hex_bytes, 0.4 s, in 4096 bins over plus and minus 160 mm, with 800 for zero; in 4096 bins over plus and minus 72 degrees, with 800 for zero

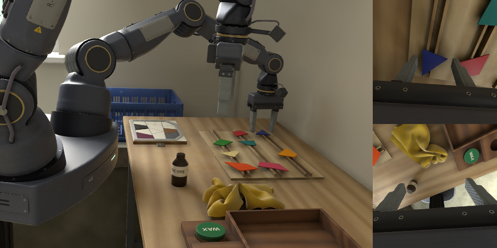R 94 198 862, 0 100 0, -17 0 -99, 110. L 285 408 1407, 0 100 0, -96 0 -29, 62. Base. Camera 1244, 2 28 96, 100 -7 0

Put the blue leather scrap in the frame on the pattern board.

8008008008008008000008027FC842800800800705800800800
